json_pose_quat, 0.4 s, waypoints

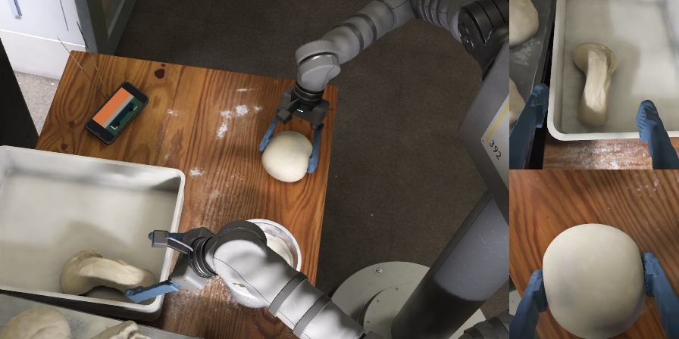R 357 -326 21, 25 26 -93, 72 -70 0, 105. L 724 -92 155, 57 -38 -73, -56 -83 -1, 102. Camera 743 411 1328, -20 -47 -86, -95 30 5
{"right": {"position": [0.357, -0.326, 0.021], "rotation": [0.072, -0.906, -0.383, -0.168], "gripper": 0.105}, "left": {"position": [0.724, -0.092, 0.155], "rotation": [0.105, 0.889, -0.271, 0.354], "gripper": 0.102}}

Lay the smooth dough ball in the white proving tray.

{"right": {"position": [0.357, -0.325, 0.021], "gripper": 0.073}, "left": {"position": [0.667, -0.028, 0.219], "rotation": [0.121, 0.880, -0.319, 0.329], "gripper": 0.115}}
